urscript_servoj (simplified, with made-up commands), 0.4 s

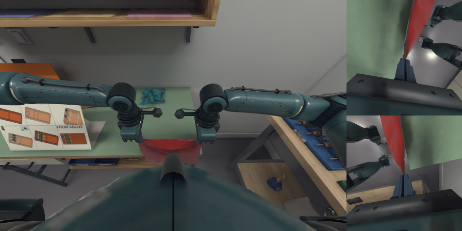R joints 77 37 -85 124 80 -94 -3, 338 -102 173, -1 0 -100, 100 0 -1, 3. L joints 96 42 -106 126 87 -79 -6, 346 134 174, 1 1 -100, -100 0 -1, 2. Torso joints 469. Base. Head 0 48. Camera 108 0 575, 67 0 -74, 0 -100 0
right: servoj([1.3439, 0.6451, -1.4846, 2.1728, 1.4022, -1.6361, -0.0531])
right: rq_move(248)
left: servoj([1.6811, 0.7264, -1.8446, 2.1967, 1.5106, -1.3714, -0.1030])
left: rq_move(249)
set_torso([0.469])
set_base([0.000, 0.000, 0.0000])
set_head([-0.0001, 0.8369])

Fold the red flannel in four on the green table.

right: servoj([1.3244, 0.6162, -1.4976, 2.0045, 1.3653, -1.5960, -0.1895])
right: rq_move(243)
left: servoj([1.6337, 0.6856, -1.8484, 2.0267, 1.4958, -1.3445, -0.2243])
left: rq_move(255)
set_base([0.000, 0.000, 0.0001])
set_head([0.0009, 0.8369])
